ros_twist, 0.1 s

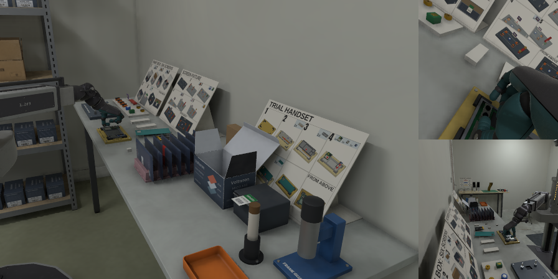R 440 543 828, 0 16 -99, 93 35 5, 13, tips 17 25 104, 17 70 105, 7 36 85, -9 31 78, -18 32 70. Base. Camera 645 -1088 1345, 16 92 -35, 99 -16 2

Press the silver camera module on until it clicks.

twist: {linear: {x: 0.000, y: 0.004, z: 0.019}, angular: {x: 0.00, y: 0.00, z: 0.00}}
gripper: {position: 0.013}
thumb: {thumb_x: 0.000, thumb_y: 0.000, thumb_z: 0.000}
index: {index_x: 0.000, index_y: 0.000, index_z: 0.000}
middle: {middle_x: 0.000, middle_y: 0.000, middle_z: 0.000}
ring: {ring_x: 0.000, ring_y: 0.000, ring_z: 0.000}
little: {little_x: 0.000, little_y: 0.000, little_z: 0.000}
cmd_vel: {linear: {x: 0.000, y: 0.000}, angular: {z: 0.00}}
